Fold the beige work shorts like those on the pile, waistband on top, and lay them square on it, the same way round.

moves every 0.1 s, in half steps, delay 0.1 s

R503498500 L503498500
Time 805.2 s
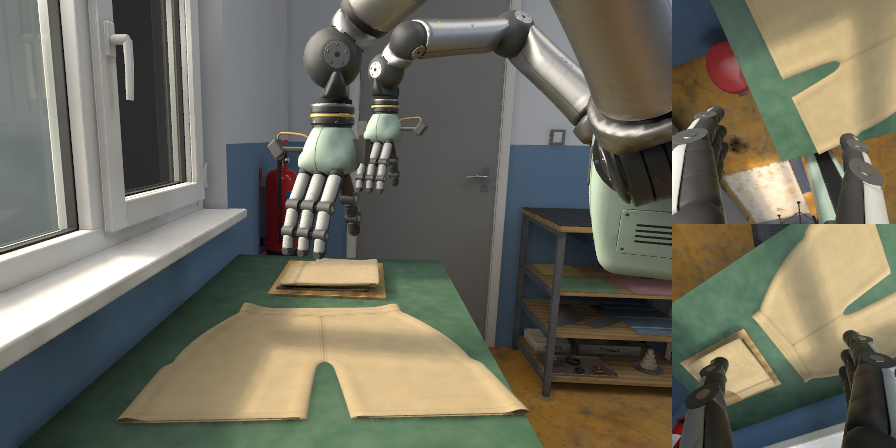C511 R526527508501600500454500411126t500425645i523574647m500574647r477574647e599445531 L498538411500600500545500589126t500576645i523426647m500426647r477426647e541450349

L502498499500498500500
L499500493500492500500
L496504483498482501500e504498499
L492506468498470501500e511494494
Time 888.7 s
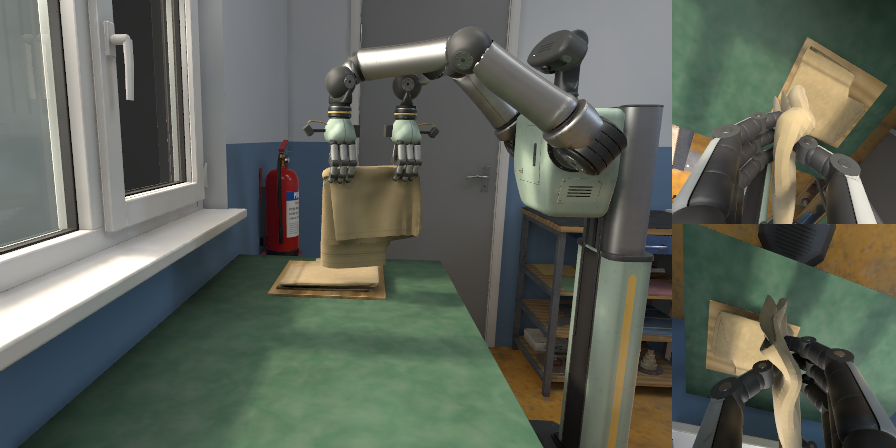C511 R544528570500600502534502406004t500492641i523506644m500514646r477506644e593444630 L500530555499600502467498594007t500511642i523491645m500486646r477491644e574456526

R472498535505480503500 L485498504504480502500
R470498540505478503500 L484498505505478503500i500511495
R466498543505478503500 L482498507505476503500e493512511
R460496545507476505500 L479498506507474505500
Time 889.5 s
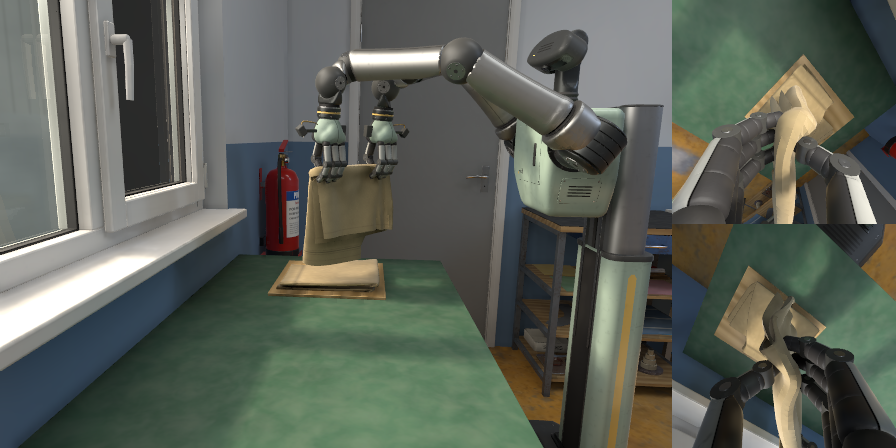C511 R527528588493599509564511424004t500492641i523507644m500514646r477507644e594443629 L491530558493599509437489577007t500511642i523492644m500486646r477491644e570462528

R448496547509474508500e484516500 L478498510506472508500
R447496546508474509500e475526507 L479498512508474509500
R447498543508476509500e472530513 L479498512508474509500
R449498541508476509500e470530511 L478498510505476509500
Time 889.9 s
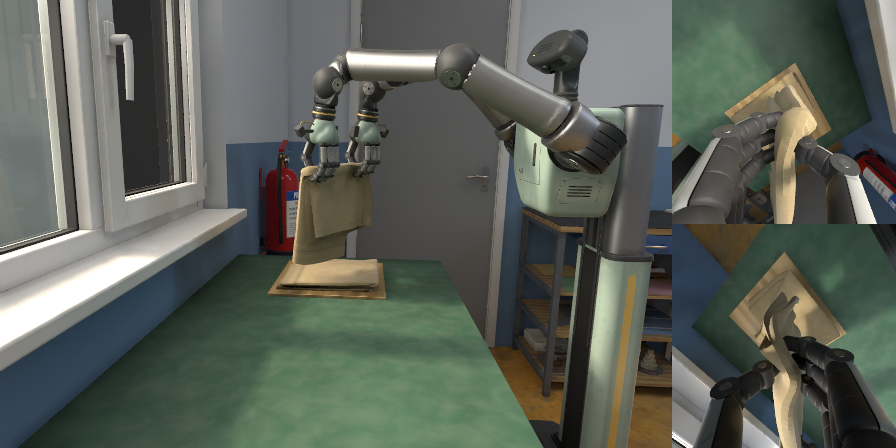C511 R514528597485598511577519439004t500492641i523507644m500514646r477507644e590447630 L485530561485598512423481561007t500510642i523492644m500486646r477491644e569465527

R451498537508478509500e473528509 L478496510505476509500
R451498535505480509500e477528506 L480498511505478509500
R451498532505482509500e478528505 L481498508505480509500
R451500529506482511500e477530503 L478498508506480511500
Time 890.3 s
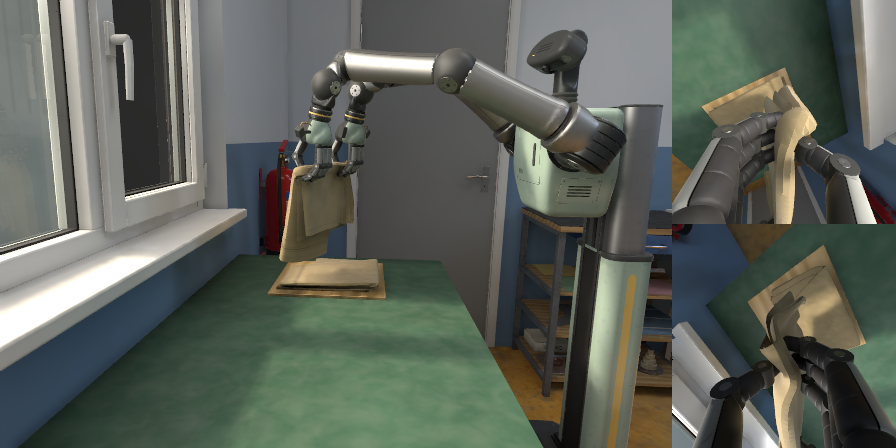C511 R502528604478597512585525454004t500492641i523507644m500514646r477507645e586452633 L480530564478597513416474547007t500510642i523492644m500486646r477491644e568467528

R449498529507482512500e477530506 L477500506504480512500
R447498530504482512500e477532506 L475500507504482512500
R445500531504484512500e477534506 L475500510504482512500
R445502531506484513500e475538504 L475500510503480513500
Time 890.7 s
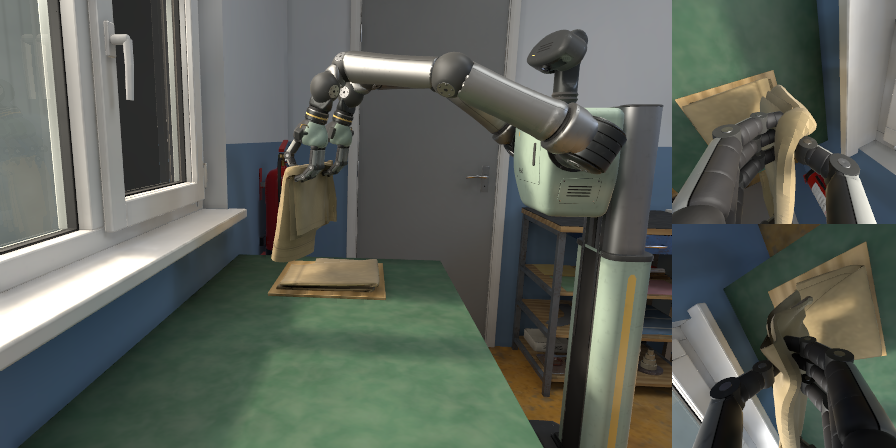C511 R490529609469594511588533467004t500492641i523507644m500514646r477507645e581458634 L473530566469594513412466534007t500510642i523492644m500486646r477491644e566469529

R447500527506484513500e477540506 L472500510503480513500
R449500526503484513500e475540504 L473502509502482512500i500511495
R450500525503486513500e480536504 L475502507502484512500
R452502523503488513500e482536499 L476502509503486513500
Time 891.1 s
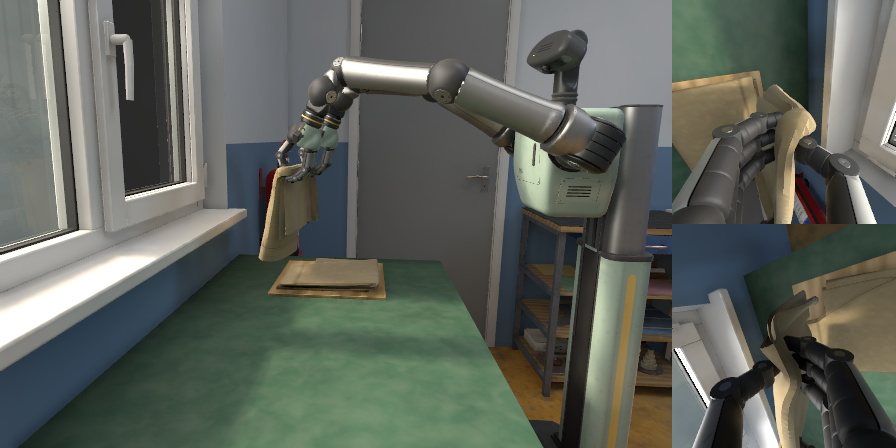C511 R477529614460591509589541480004t500492641i523507644m500514646r477507645e577465635 L466531569460591510412458521007t500510642i523492644m500486646r477491644e566472533

R458502521503488513500e480534498 L479502506502486512500
R463502517502490512500 L481502502502488512500
R470502517502494512500 L484502503502490512500
R474502513502494509500 L486504499500492510500
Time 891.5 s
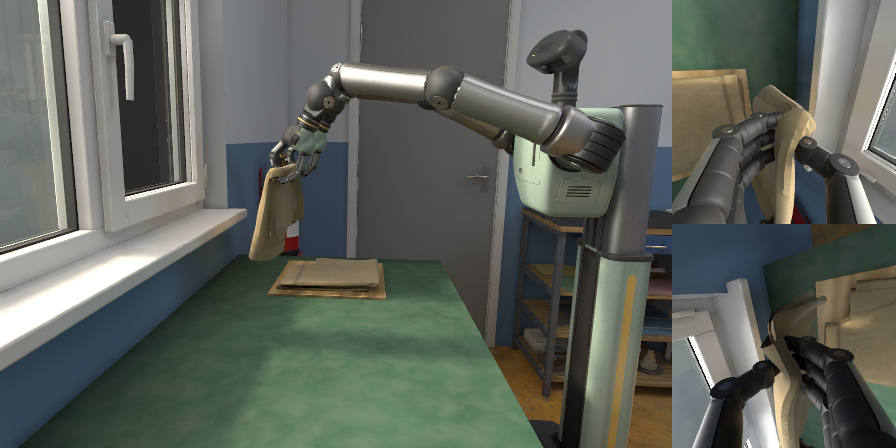C511 R467530617452587506587549488004t500492641i523507644m500514646r477507645e575470636 L461532572452587508414451512007t500510642i523492644m500486646r477491644e565475536

R479502512502496509500e488530494 L489504499501494507500
R482504509502498509500e489530499 L490504498501496507500
R485506510501500507500 L489506496501496507500
R486506509499500506500 L491506495499496506500
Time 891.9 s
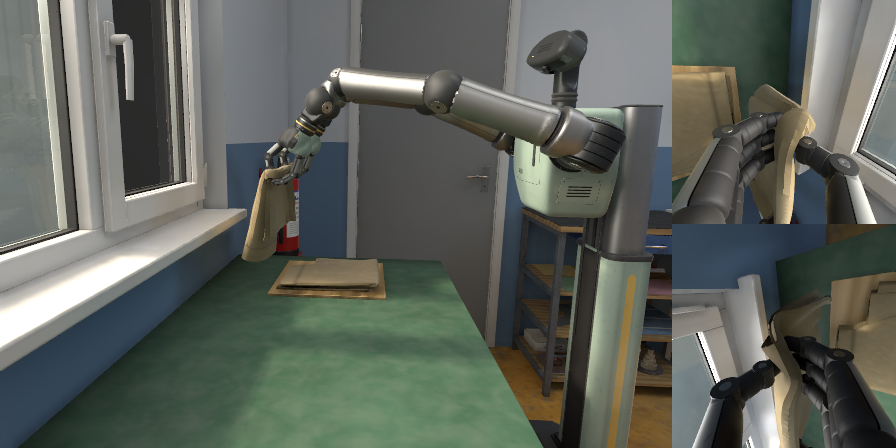C511 R462532618447585505584553492004t500492641i523507644m500514646r477507645e573474636 L457533573447585506416447509007t500510642i523492644m500486646r477491644e564477537

R489508509501498507500 L493508495499496506500
R492508509501498507500 L495510497499498506500
R493508508499500506500 L496510495499498506500
R493510508499500506500 L498510494499498506500
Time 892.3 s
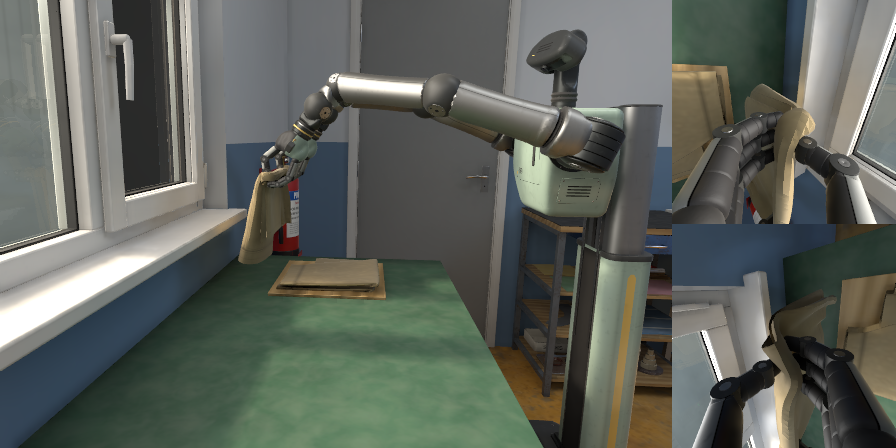C511 R459534619444583505582556494004t500492641i523507644m500514646r477507645e572476637 L454535573444583505418444507007t500510642i523492644m500486646r477491644e564479537

R498512507 L499510493499498506500
R499510506500502503500 L502510493
R502504506500502503500 L505506493
R505500506500502503500
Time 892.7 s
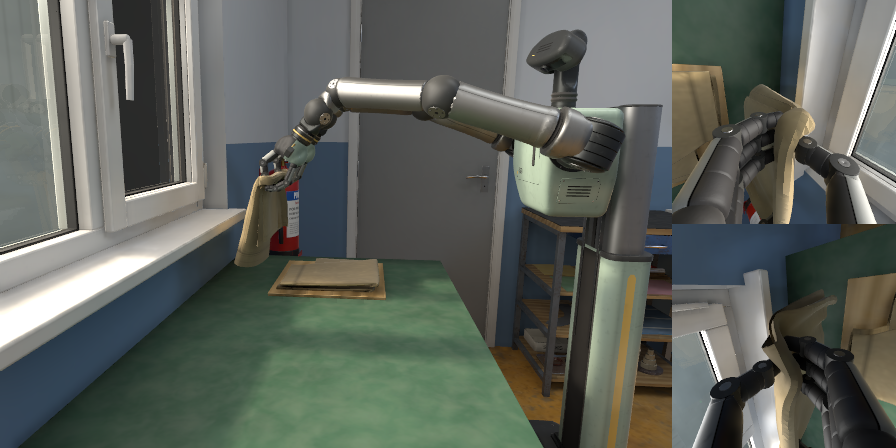C511 R457536619442581504581558494004t500492641i523507644m500514646r477507645e572477638 L453538573442581505419442507007t500510642i523492644m500486646r477491644e563479536

hold
hold
hold
hold
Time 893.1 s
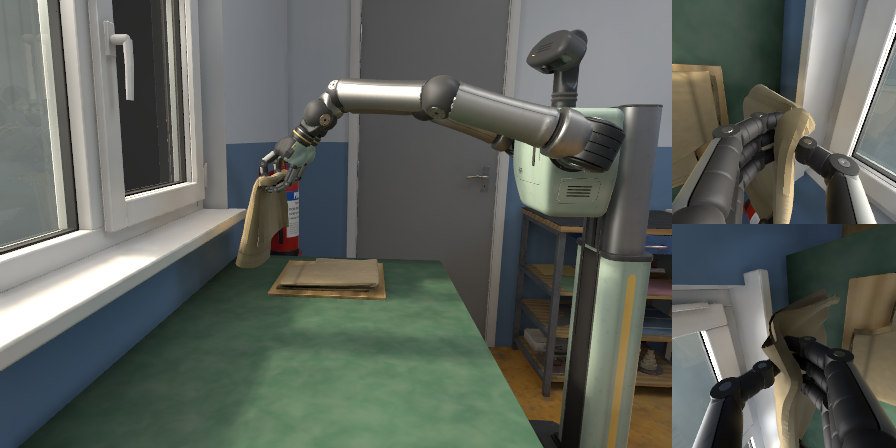C511 R457537619442581504581559494004t500492641i523507644m500514646r477507645e572477639 L453538573442581505419441507007t500510642i523492644m500486646r477491644e563479536

hold
R505496506
hold
hold
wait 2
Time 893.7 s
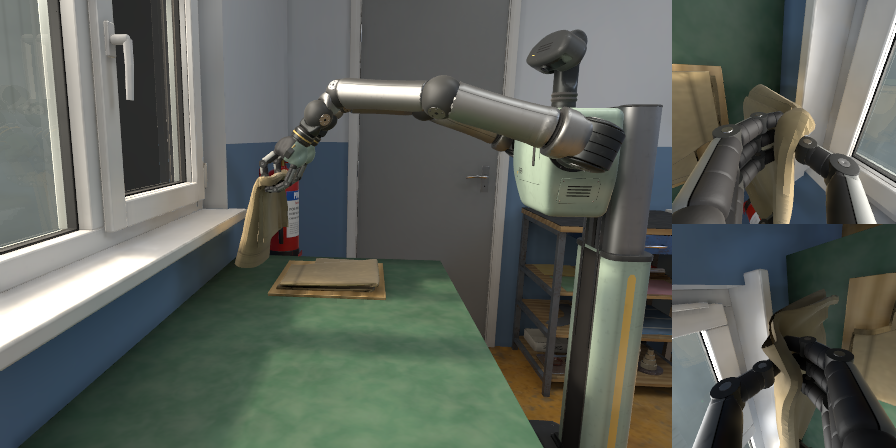C511 R457537619442581504581559494004t500492641i523507644m500514646r477507645e572477639 L453538573442581505419442507007t500510642i523492644m500486646r477491644e563480536

hold
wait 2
R509502505 L511506494
R515510503 L516512495
R520514502 L521514494
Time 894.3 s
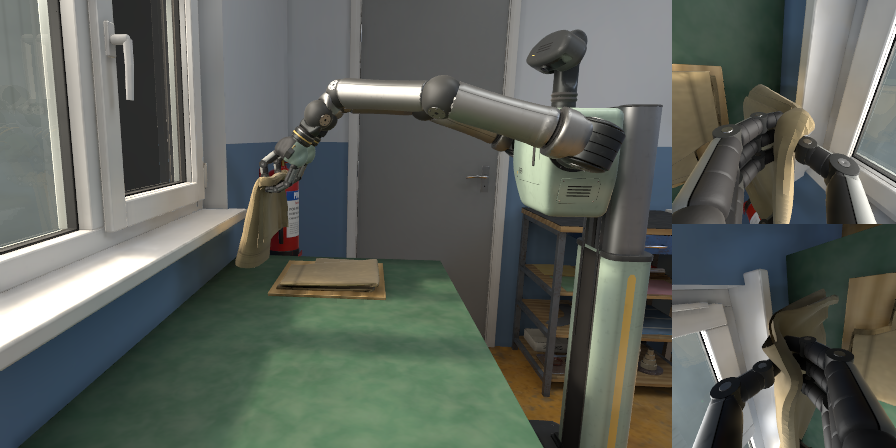C511 R458537619442581504581559494004t500492641i523507644m500514646r477507645e572476641 L454539574442581505419442507007t500510642i523492644m500486646r477491644e563479533

R523514502 L523514494
R525514503 L526516494
R527518501 L528518493
R530520502 L531520493
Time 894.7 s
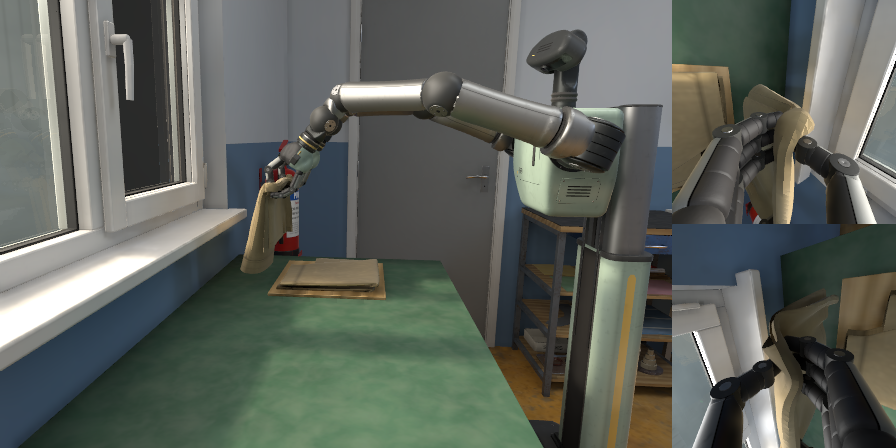C511 R462541618441581504581559494004t500492641i523507644m500514646r477507644e573475647 L458543573442581505419441506007t500510642i523492644m500486646r477491644e563478526

R532522502 L531520493
R534522501 L532522492
R534522501 L535522492
R536522500 L535522492
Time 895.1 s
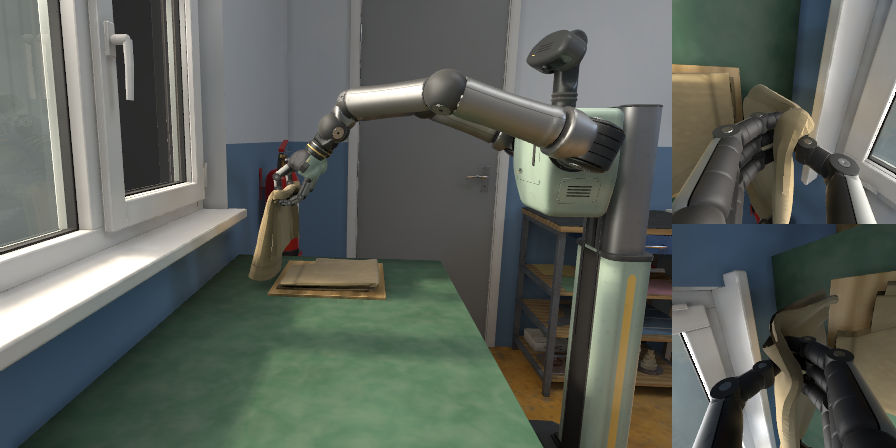C511 R468546618441581504581559494004t500492641i523507644m500514646r477507644e574475654 L465548572442581505419441506007t500510642i523492644m500486646r477491644e562478519

R536524500 L535524492
R538524500 L538526493500500503500
R540524501498502501500 L541524493
R540522501500502503500 L541524493
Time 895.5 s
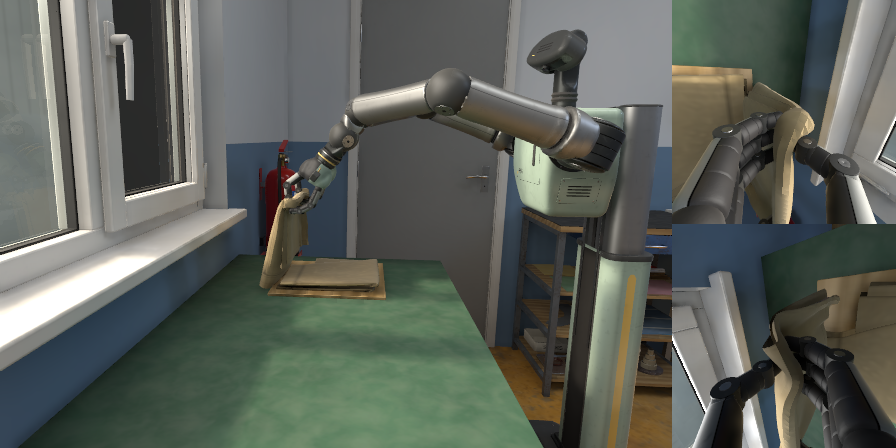C511 R475552617441581505580559494004t500492641i523507644m500514646r477507644e576475659 L472554572441580505420440506007t500510642i523492644m500486646r477491644e562479512

R540522499500500503500 L539524491498500501500
R538520500500500503500 L539522491500500503500
R538520500500502503500 L538520493500500503500
R540518501500502503500 L539518494500500503500
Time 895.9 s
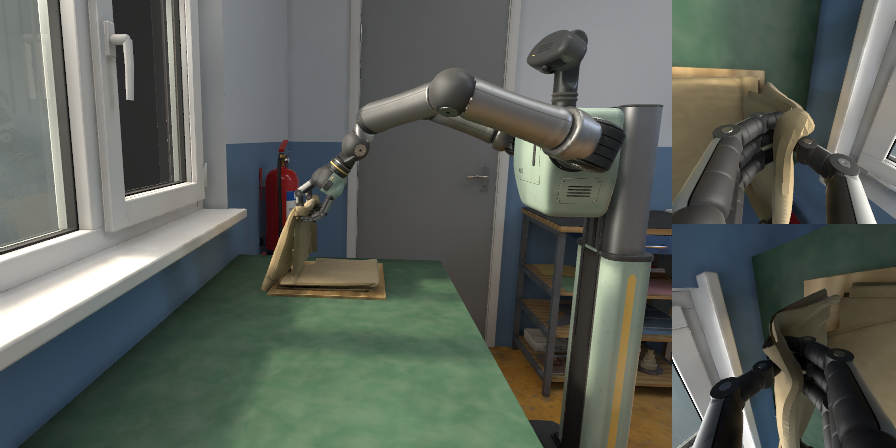C511 R483557616439579504579561494004t500492641i523507644m500514646r477507644e577475664 L480558571439579505421439506007t500510642i523492644m500486646r477491644e563480507

R538516500499502506500e504500512 L541518493499500506500
R538516500499502506500 L541518493499500506500
R538516500499500506500 L538518493499500506500
R538518500501500507500 L538520493499500506500
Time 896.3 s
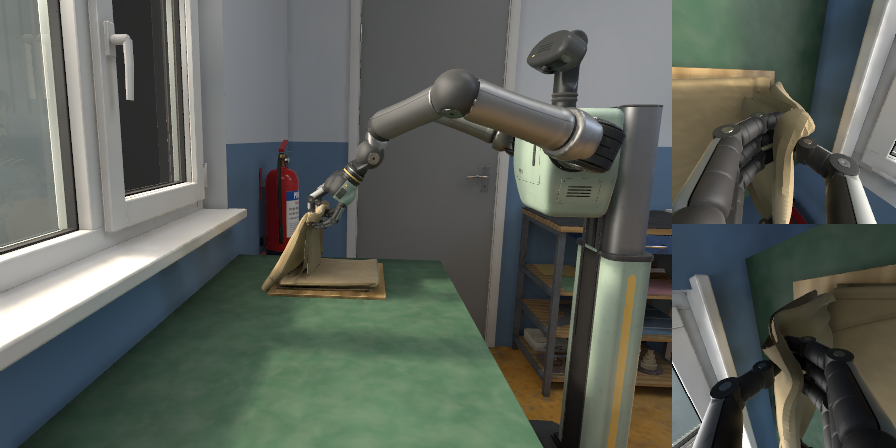C511 R491561616437577505577564494004t500492641i523507644m500514646r477507644e578475668 L487562570436577505423436506007t500510642i523492644m500486646r477491644e563481503

R537522501501502507500 L538522493499500506500
R538524500501502507500 L538524493501500507500
R538524500501502507500 L538526493499500508500
R537524498499502508500 L538526493499500508500
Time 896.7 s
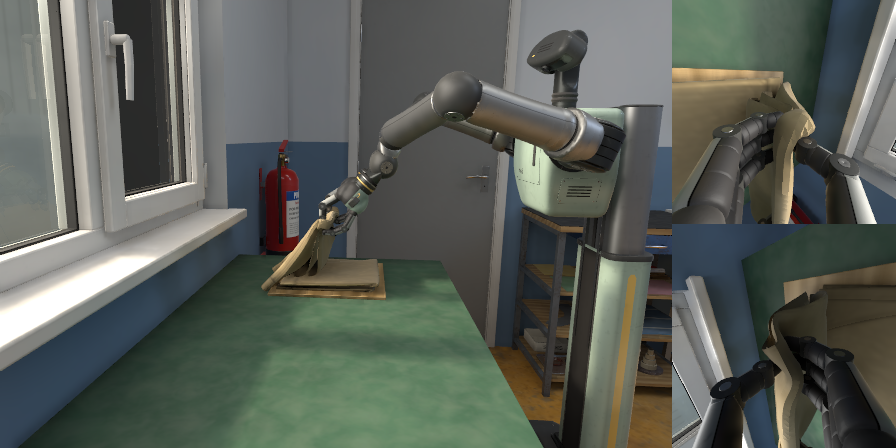C511 R498566615433574505574567495004t500492641i523507644m500514646r477507644e578477670 L495567570433574506426432506006t500510642i523492644m500486646r477491644e563483500

R536524500500500510500 L538526493499500508500
R537524501500500510500 L538526493499500508500
R538524500499502508500 L536526494499500508500
R538526500501502507500e492514493 L538528493501500507500
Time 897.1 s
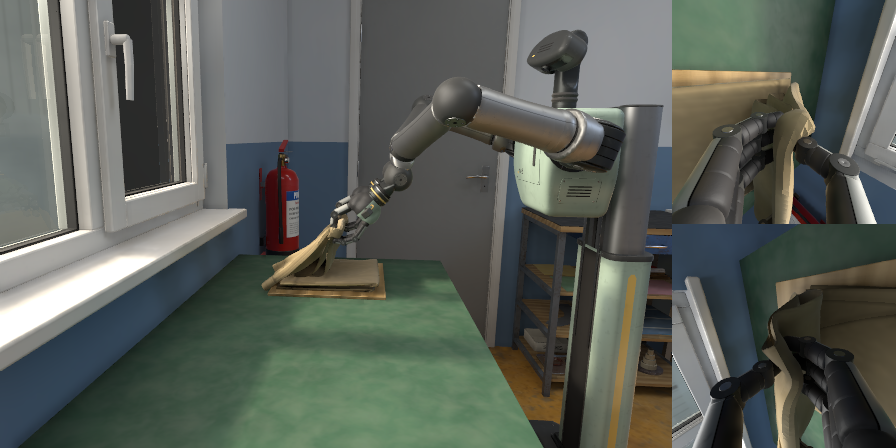C511 R506571614428569505569572495004t500492641i523506644m500514646r477507644e578480670 L502573569428569506431428506006t500510642i523492644m500486646r477491644e563486499

R536526500502500509500e491514489 L538528493501500507500
R534524498500500510500e492516493 L535526492499498508500
R533524499501502507500 L533524494499500508500
R531522500499502506500 L532522495501500507500
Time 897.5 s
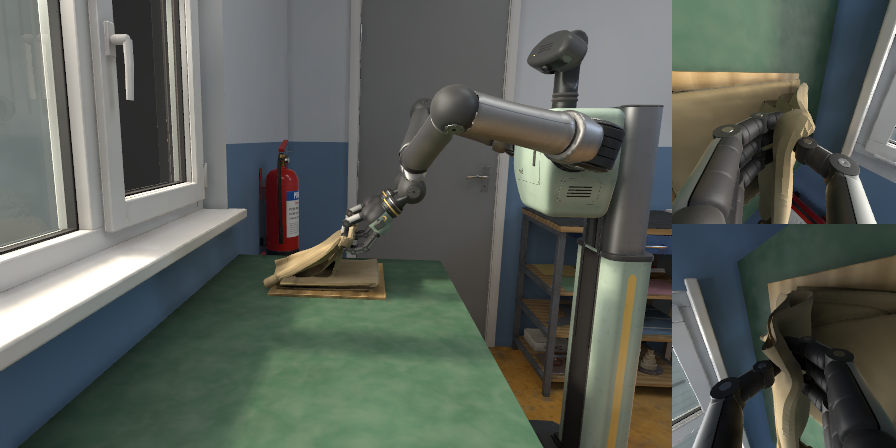C511 R513577614424565506565576495004t500492641i523506644m500514646r477507644e576483668 L509579568425565506435424505006t500510642i523492644m500486646r477491644e561490501

R528520500499500506500 L529520495499500506500
R528516500499500506500 L526520494499500506500m500516494
R527516501499502506500 L526518494499500506500
R524514501501502504500 L526516494499500506500
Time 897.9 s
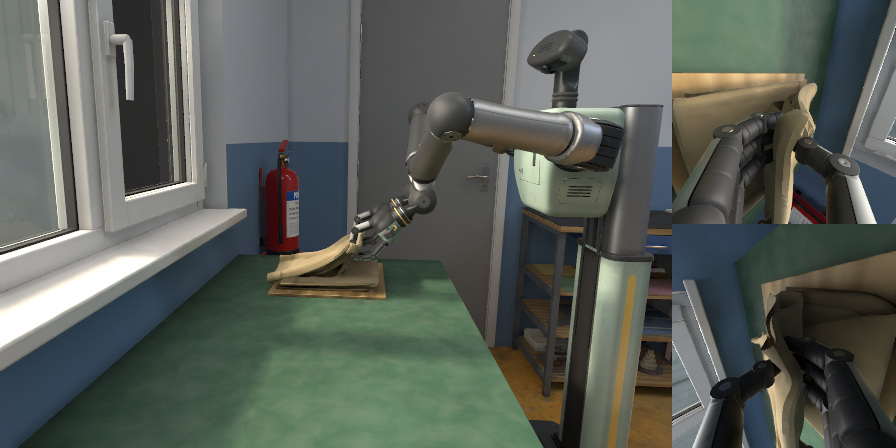C511 R518581613422562505562578495004t500492641i523506644m500514646r477507644e574487666 L514583568422562507438421504006t500510642i523492644m500486646r477491644e560494503

R520512499501500504500 L522512495
R513506500 L515506496
L507502497498500501500
hold
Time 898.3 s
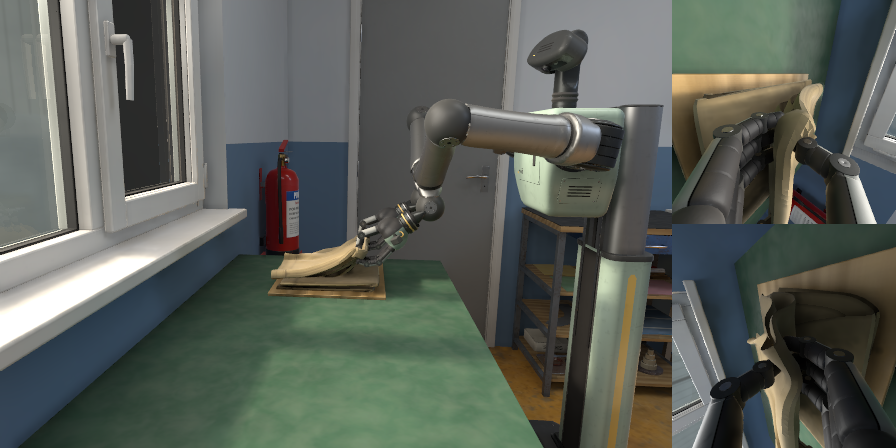C511 R521584613421560506560580496004t500492641i523506644m500514646r477507644e573489665 L517585568421560507440420504006t500510642i523493644m500486646r477491644e560496504

R504498502
hold
R506498501 L505500496
R509502498500502503500 L509502495
R513506497 L513506494498500501500
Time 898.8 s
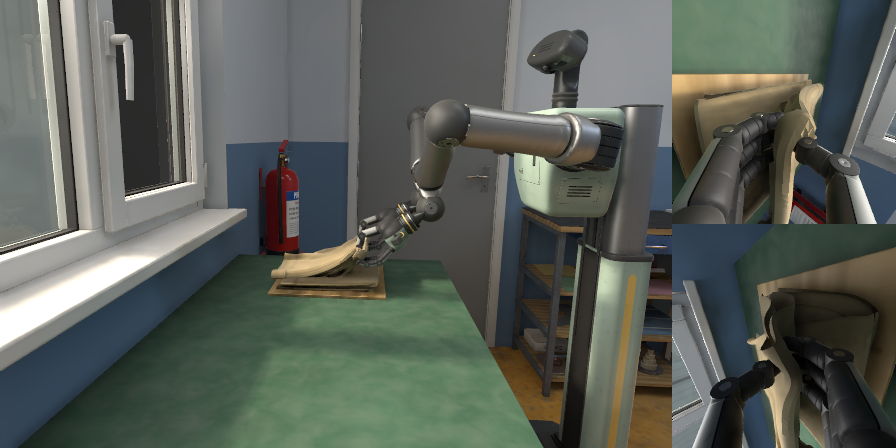C511 R521584613420560506560580496004t500492641i523506644m500514646r477507644e573489664 L517586568420560507440420504006t500510642i523493644m500486646r477491644e560496504

R515506496500500503500 L516508495500500503500
R515506496 L516510495500500503500e498506510
R514506499500500503500e494506487 L516508495
R514506499 L515506496
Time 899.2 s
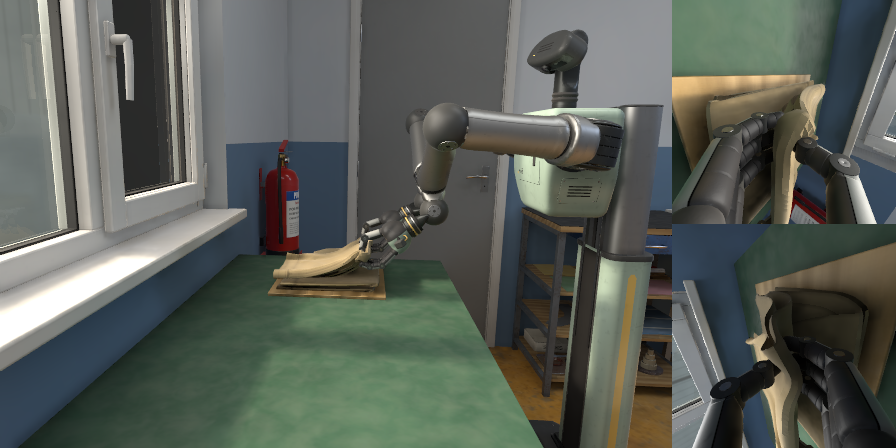C511 R523586612420559506559581496004t500492641i523506644m500514646r477507644e572491662 L520588567419559507441419504006t500510642i523493644m500486646r477491644e559497506

R513506497 L513508494500500503500
R512508498498502501500 L511508494
R512506498500502503500 L512506496
R512506498 L512506496
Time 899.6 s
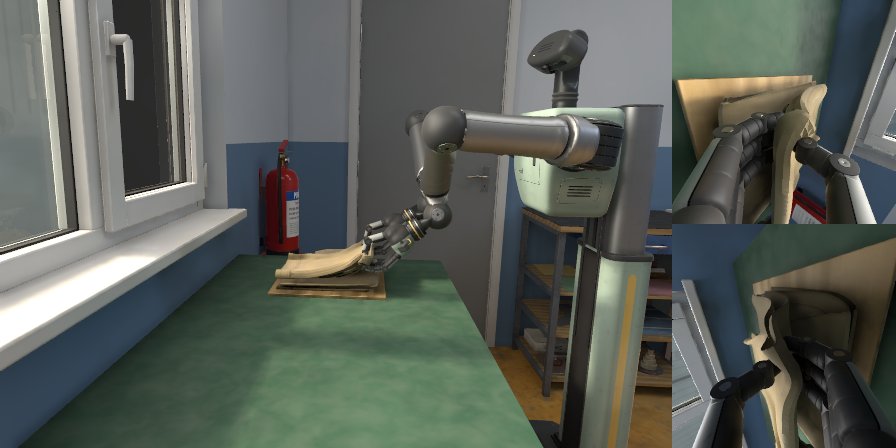C511 R525588612419558506558581496004t500492641i523506644m500514646r477507644e571493659 L522589567419558507442418504006t500510642i523493644m500486646r477491644e559499507

R512504498 L512506496498500501500
R510504500 L512506496r500511496
R509504498498500501500 L512506496
R507504499 L510504497
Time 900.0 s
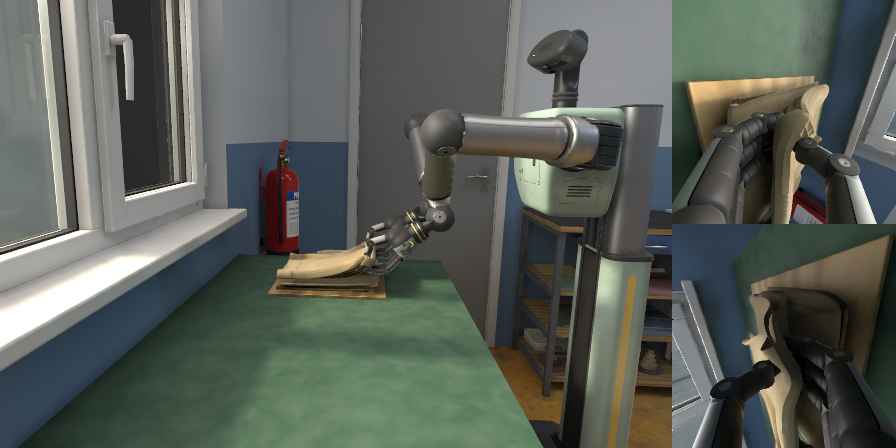C511 R527589611419558507558582496004t500492641i523506644m500514646r477507644e570495658 L523591566419558507443418504006t500510642i523493644m500486646r477491644e559501508

R507502499 L507502497m500517494
R506500501
Lr500511495
Lt500477487i500511495
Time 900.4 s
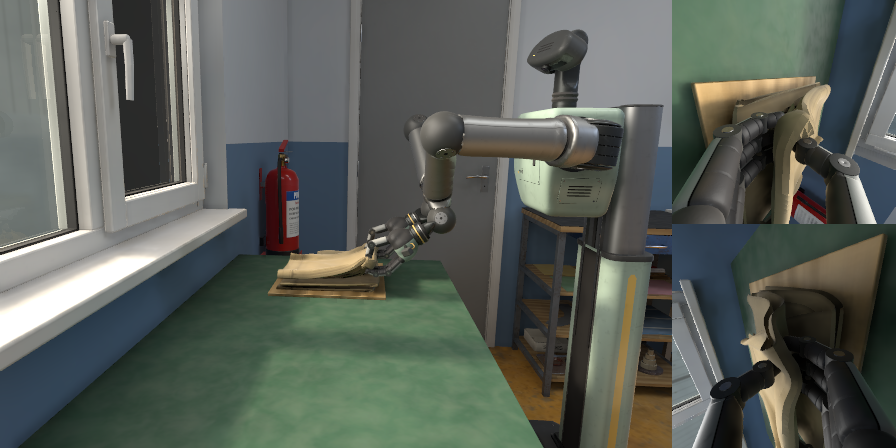C511 R527590611419558506557582496004t500492641i523506644m500514646r477507644e570496658 L524591566419558507443418504006t500510642i523493644m500486646r477492645e559502508

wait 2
R503496500
Rt500515492i500496498m500488496r500495498 L504496499t500484491i500505497m500512495r500506497
R504494499t500495500i500511501m500504499r500511501 L506494498499500498500t500503499i500490501m500496499r500490501
R506492501499500498500t500476503i500521502m500518500r500521502 L507494499t500522503i500475502m500482500r500479502
R504492499t500470503i500527502m500521500r500527501 L507494499499500498500t500528503i500474502m500479500r500478502
R504494499500500497500t500471503i500524502m500520501r500524501 L506494501500500497500t500529502i500477501m500480500r500477500
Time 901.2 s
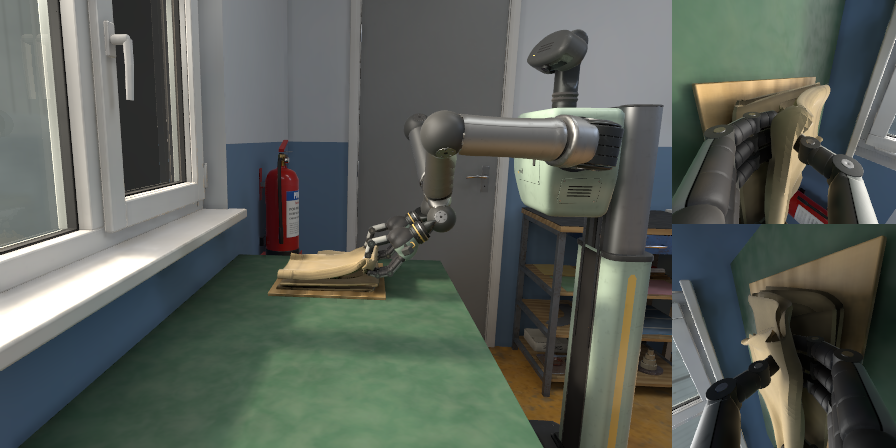C511 R527589611419558506558581495031t500478644i523523646m500526646r477524646e570495659 L524591566419559506442419505031t500523644i523475646m500474646r477476647e559501508

R506494498500500497500t500484501i500514500m500510500r500513500 L504492502500500497500t500516501i500489500m500490500r500487500
R505494496499502496500t500493500i500505500r500505500 L506492501500500497500t500506500i500496500r500494500
R506494498t500499500 L506494501499500496500
R504492499500500497500 L506494501
